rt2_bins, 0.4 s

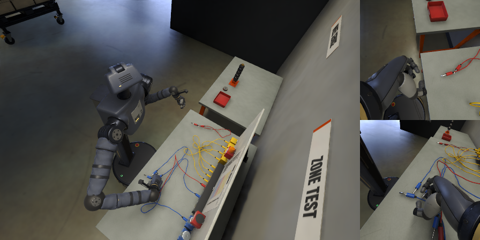R 320 -287 61, -41 7 -91, 25 97 -3, 14, tips 17 26 106, 17 68 108, 6 44 74, -10 40 66, -22 39 60. L 364 374 138, 44 -42 -79, -9 -90 43, 14, tips 17 -27 107, 17 -67 108, 6 -44 74, -10 -40 66, -21 -39 59. Base. Camera 482 -579 1311, -8 57 -82, 95 29 11

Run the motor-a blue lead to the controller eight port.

0 121 133 114 134 126 148 216 128 128 128 128 128 128 128 128 128 128 128 128 128 128 128 128 128 128 128 128 128 219 128 128 128 128 128 128 128 128 128 128 128 128 128 128 128 128 128 128
